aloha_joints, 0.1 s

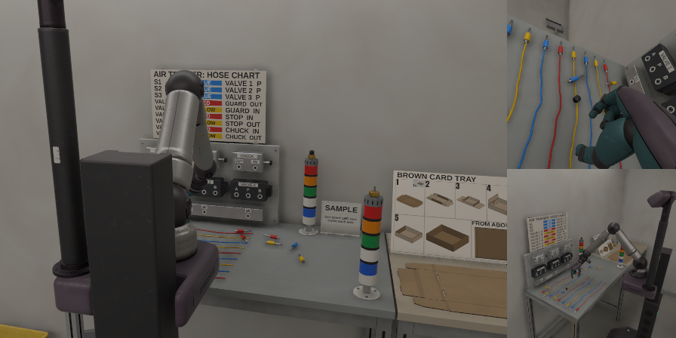R joints -9 45 -2 95 64 34 -107, 572 167 100, -1 0 -100, 48 88 -1, 28, tips 15 17 124, 16 77 125, 6 44 74, -10 40 66, -22 39 60. Torso joints 761. Base. Camera -801 -381 641, 95 20 -24, 21 -98 1
[-0.151, 0.782, -0.033, 1.653, 1.114, 0.595, -1.859, 0.29, 0.015, 0.017, 0.124, 0.016, 0.077, 0.125, 0.006, 0.044, 0.074, -0.010, 0.040, 0.066, -0.022, 0.039, 0.060, 0.761, 0.000, 0.000, 0.000]

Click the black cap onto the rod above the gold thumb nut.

[-0.259, 0.910, -0.030, 1.492, 1.095, 0.587, -1.791, 0.29, 0.015, 0.017, 0.124, 0.016, 0.077, 0.125, 0.006, 0.044, 0.075, -0.010, 0.040, 0.066, -0.021, 0.039, 0.060, 0.761, 0.000, 0.000, -0.001]
